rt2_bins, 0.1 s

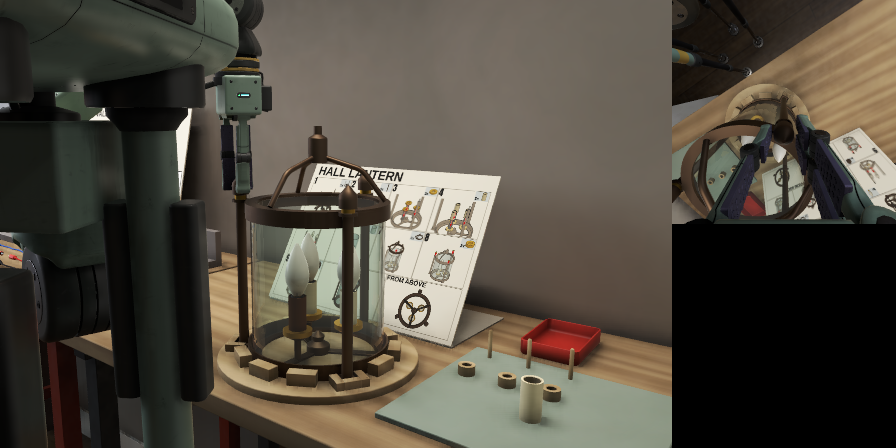R 498 -96 274, 0 0 -100, 89 45 0, 30. Base. Camera -378 -348 367, 98 12 -18, 12 -99 0

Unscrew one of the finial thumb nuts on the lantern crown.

0 128 128 128 128 129 127 215 128 128 128
